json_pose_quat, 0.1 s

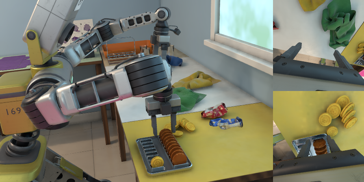R 404 -87 36, 1 -2 -100, 100 2 0, 54. L 490 309 180, -14 0 -99, 4 -100 0, 110. Base. Camera 194 -941 514, 13 93 -35, 98 -17 -7
{"right": {"position": [0.404, -0.087, 0.036], "rotation": [0.007, 0.701, 0.713, -0.004], "gripper": 0.054}, "left": {"position": [0.490, 0.309, 0.180], "rotation": [0.001, 0.997, 0.019, -0.070], "gripper": 0.110}, "base": [0.000, 0.000, 0.000]}

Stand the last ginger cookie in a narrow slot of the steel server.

{"right": {"position": [0.403, -0.087, 0.035], "rotation": [0.006, 0.701, 0.713, -0.004]}, "left": {"position": [0.490, 0.309, 0.181]}}
